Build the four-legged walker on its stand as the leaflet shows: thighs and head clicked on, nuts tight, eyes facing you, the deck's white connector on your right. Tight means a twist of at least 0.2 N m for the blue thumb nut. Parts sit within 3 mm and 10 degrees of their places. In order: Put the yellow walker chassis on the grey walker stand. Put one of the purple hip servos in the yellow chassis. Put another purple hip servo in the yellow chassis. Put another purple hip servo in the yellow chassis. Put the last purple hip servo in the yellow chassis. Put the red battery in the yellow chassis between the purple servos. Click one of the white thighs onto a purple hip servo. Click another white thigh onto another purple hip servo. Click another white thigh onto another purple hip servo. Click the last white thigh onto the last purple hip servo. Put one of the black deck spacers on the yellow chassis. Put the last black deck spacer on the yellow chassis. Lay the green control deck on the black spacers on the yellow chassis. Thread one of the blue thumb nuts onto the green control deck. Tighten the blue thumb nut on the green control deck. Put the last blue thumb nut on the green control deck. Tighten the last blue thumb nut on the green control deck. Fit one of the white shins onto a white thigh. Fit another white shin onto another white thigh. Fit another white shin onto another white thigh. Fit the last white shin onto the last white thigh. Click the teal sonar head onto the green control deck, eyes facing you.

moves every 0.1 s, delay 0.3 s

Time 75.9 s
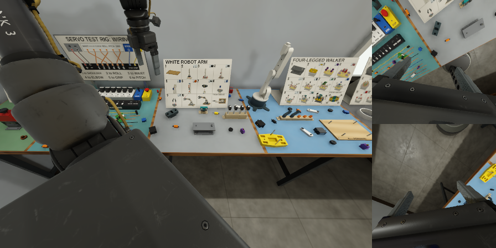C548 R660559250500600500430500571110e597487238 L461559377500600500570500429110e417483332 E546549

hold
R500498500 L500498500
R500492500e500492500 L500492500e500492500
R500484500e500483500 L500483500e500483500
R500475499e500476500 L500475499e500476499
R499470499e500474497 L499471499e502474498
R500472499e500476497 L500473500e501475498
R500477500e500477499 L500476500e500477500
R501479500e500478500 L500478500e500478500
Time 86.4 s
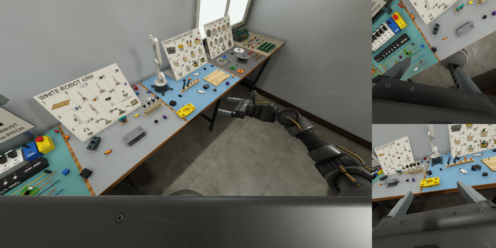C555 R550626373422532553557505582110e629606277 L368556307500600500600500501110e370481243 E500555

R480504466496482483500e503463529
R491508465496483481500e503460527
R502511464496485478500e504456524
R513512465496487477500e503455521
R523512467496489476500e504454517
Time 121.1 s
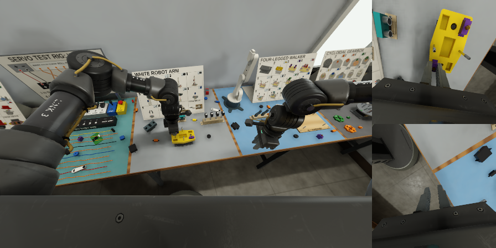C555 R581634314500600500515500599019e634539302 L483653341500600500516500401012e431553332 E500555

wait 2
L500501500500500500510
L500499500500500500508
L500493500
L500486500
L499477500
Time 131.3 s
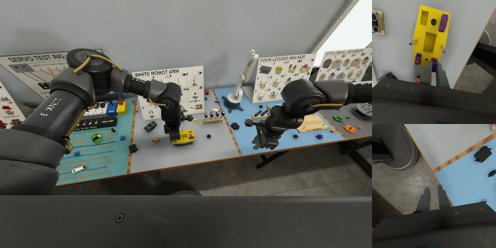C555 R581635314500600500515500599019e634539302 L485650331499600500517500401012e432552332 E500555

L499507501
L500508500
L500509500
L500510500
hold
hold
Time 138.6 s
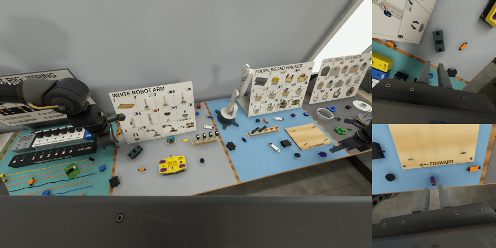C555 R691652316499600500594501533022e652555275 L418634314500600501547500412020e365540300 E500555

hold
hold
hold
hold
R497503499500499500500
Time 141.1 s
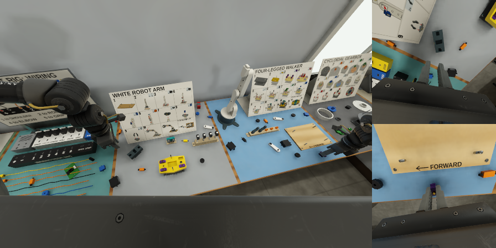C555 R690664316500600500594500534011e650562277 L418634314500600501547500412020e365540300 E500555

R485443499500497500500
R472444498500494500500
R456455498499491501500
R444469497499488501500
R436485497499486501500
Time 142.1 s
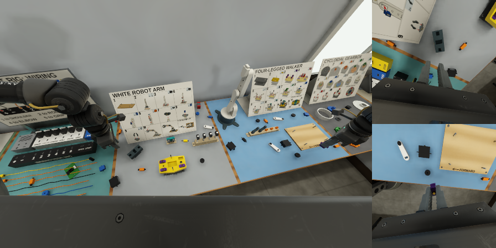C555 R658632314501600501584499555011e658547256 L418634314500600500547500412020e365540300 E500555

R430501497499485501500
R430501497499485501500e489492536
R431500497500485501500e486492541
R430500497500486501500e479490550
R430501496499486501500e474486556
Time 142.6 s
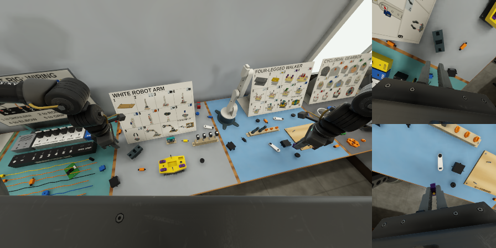C555 R625632312501600500568499573011e657547262 L418634314500600501547500412020e365540300 E500555

R430501496499486501500e465485562
R431500496499486501500e458488563
R431500496499486501500
R431500496499485501500
R431501496500485501500
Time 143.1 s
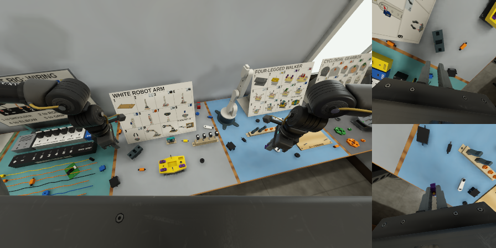C555 R592632311501600501548499588011e645541287 L418634314500600500547500412020e365540300 E500555

R432501496500486500500e429496554
R432500496500486500500e421488547
R432499497500486500500e418484539
R433499497500486500500e420492529
R433500496500486501500e425498521
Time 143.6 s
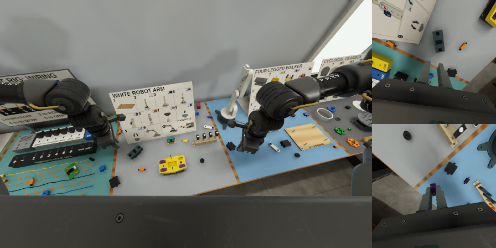C555 R559633309501600500526500597011e616539316 L418634314500600501547500412020e365540300 E500555

R433501496500486501500e426501514
R432500497500486501500
R433500497500486500500
R434499496500486500500
R438501496500486501500
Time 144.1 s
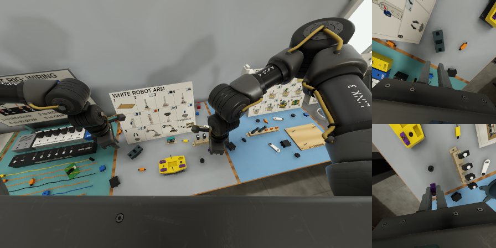C555 R526633307501600500502500600011e577535330 L418634314500600501547500412020e365540300 E500555

R449507497500489501500
R462516498500492501500
R479527500
R492534500
R500533500
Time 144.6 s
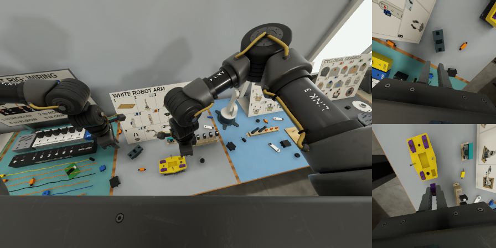C555 R496634306501600500480500598011e547538330 L419634314500600501547500412020e365540300 E500555

R502527500
R501516500
R501506500500499500500
R500500500
hold
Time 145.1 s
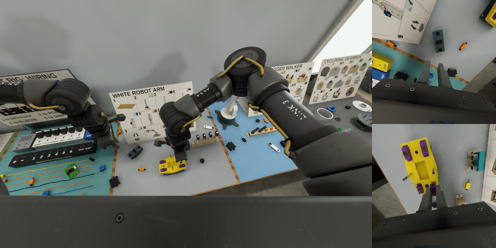C555 R493649305500600500478500598011e540550329 L418634314500600501547500412020e365540300 E500555

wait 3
R500502500500501500500
R501505500500502500500
R501507500
R501508500
R500509500
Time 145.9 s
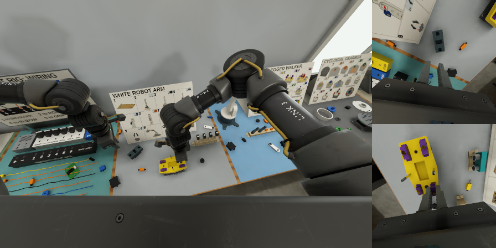C555 R493650306500600500478500598011e540551329 L418634314500600501547500412020e365540300 E500555

R500510500
R500507500
hold
hold
R500501500500500500510
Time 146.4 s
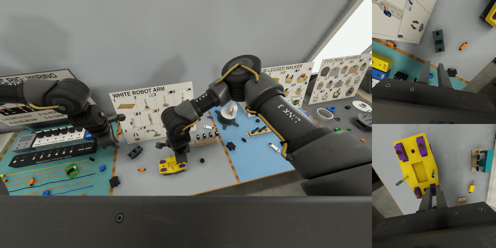C555 R493654306500600500479500598011e540555329 L418634314500600501547500412020e365540300 E500555

R500499500500500500508
R500493500
R500485500
R500477500
R501473500
R500474500
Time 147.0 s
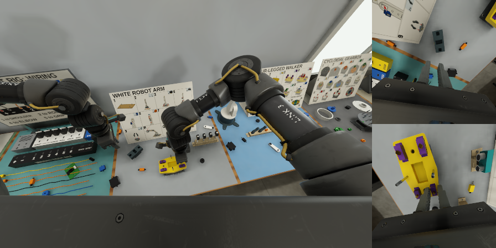C555 R493653305500600500479500598019e540554329 L418634314500600500547500412020e365540300 E500555

R500480500
R500489500
hold
hold
hold
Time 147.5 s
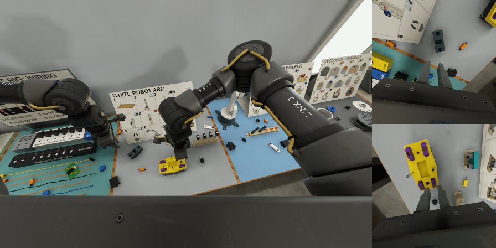C555 R493642306500600500479500598019e541545329 L418634314500600501547500412020e365540300 E500555

R501491501501501500500
R504483504501504500515
R511481512503512501500
R519487521504520502500
R526493531506528503500
R530497537507533505500
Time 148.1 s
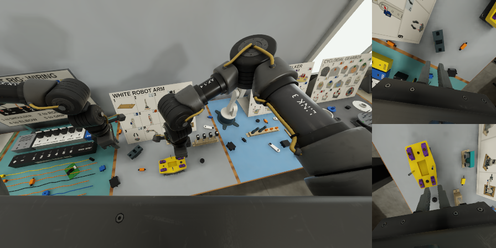C555 R493638306500600501481499598019e542542329 L418634314500600501547500412020e365540300 E500555

R532500540508536506500
R532500540508536507500
R533500540507537508500
R533499540507537509500
R534499540507536510500
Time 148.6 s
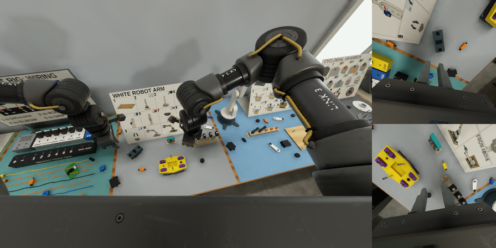C555 R505634321496599512528490596034e559540331 L418634314500600501547500412020e365540300 E500555

R533499540507535511500
R533499539506535512500
R532500540506535513500
R530502545506533514500e538509490
R525505551505529513500
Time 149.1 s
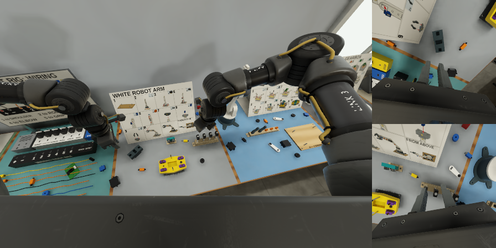C555 R521634341492596526580490560034e581542331 L418634314500600501547500412020e365540300 E500555

R516509554504521510500
R506513552502513507500
R497516551
R492517549501502501500
R489518549
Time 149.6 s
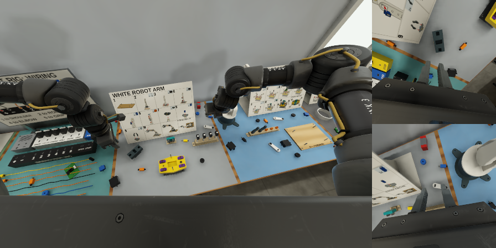C555 R534635364489592539599506512034e597548327 L418634314500600501547501412020e365540300 E500555

R489518548
R488520546
R486521542
R484522534
R484520526
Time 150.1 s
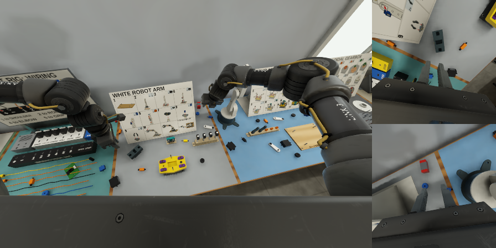C555 R532644389489591540599509505034e586556330 L418634314500600501547500412020e365540300 E500555

R485518517
R487515512
R491509506
R495504502
hold
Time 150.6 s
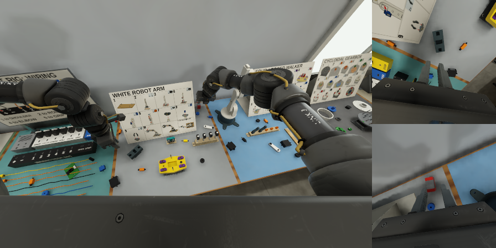C555 R526654404489591540599509505034e567566331 L419634314500600501547500412020e365540300 E500555

hold
hold
hold
R500500500
hold
hold
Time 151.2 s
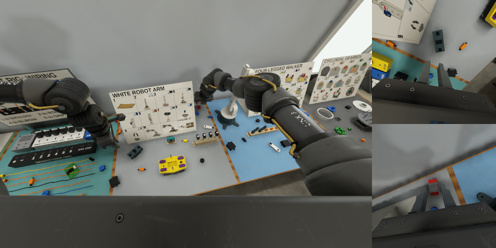C555 R523657406489591540599509506034e561568330 L418634314500600501547500412020e365540300 E500555

R498504496
R497508493
R497513494
R499515497
R500512499
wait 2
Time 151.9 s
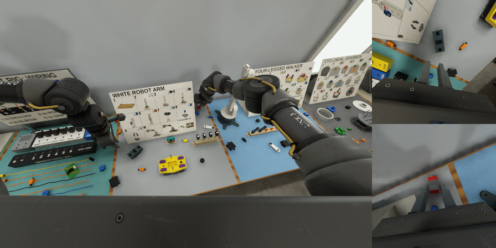C555 R523660404489591540599509506034e562570330 L418634314500600501547500412020e365540300 E500555

R499500500500500500466
hold
R500500500
hold
hold
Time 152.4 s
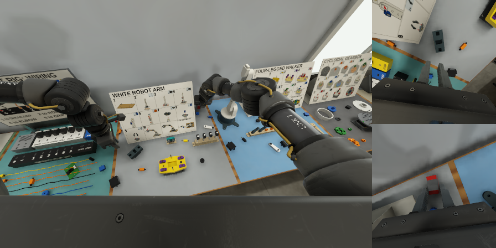C555 R522662404489591541599509506025e560572329 L418634314500600501547500412020e365540300 E500555

hold
R503492499
R506483498
R512471495
R516465488e537469504
R517464474e547468501
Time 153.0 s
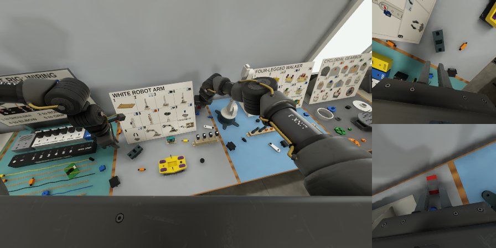C555 R523661404489591540599509506023e561571329 L418634314500600500547500412020e365540300 E500555

R515466459e551469497
R514469447e552474493
R513469441e545475491
R511470439499499500500e539477491
R509471438498498500500e531477491
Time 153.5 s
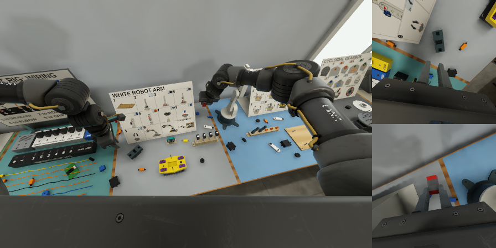C555 R530645392489590541599509506023e580558330 L418634314500600500547500412020e365540300 E500555

R502475438497492498500e518477494
R492479438496484496500
R481487443494476495500
R473494451493471494500
R468500458494469495500
